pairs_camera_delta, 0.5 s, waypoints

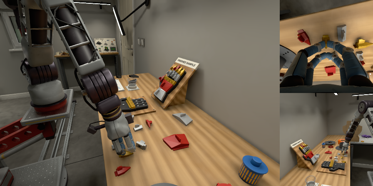R -44 195 470, 25 86 45, -18 -42 89, 0, tips 18 -8 145, 18 7 146, -18 5 145, -18 -5 145. Base. Camera 409, 0 -91 -43

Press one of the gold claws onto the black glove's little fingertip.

position x=+14 y=-71 z=+27 rotation rx=+0.0 ry=+0.7 rz=+0.3 thumb thumb_x=+0 thumb_y=+29 thumb_z=-20 index index_x=+0 index_y=-41 index_z=-33 middle middle_x=+0 middle_y=-39 middle_z=-31 ring ring_x=+0 ring_y=+39 ring_z=-31 | base forward=+0 left=+1 turn_left=+0.0
